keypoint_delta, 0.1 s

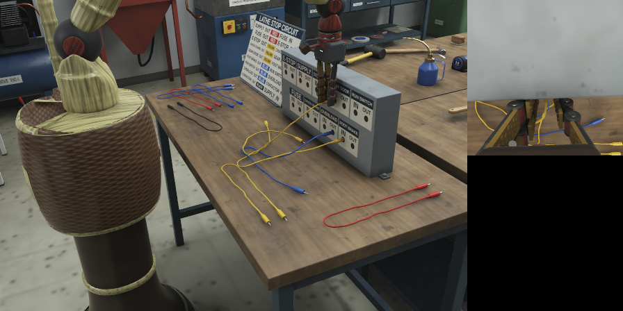R 252 528 1310, 0 100 0, 37 0 -93, 22. Base. Camera 716, -3 47 88, 100 7 0

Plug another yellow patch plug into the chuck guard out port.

R500500500498500504501500495 B500500500
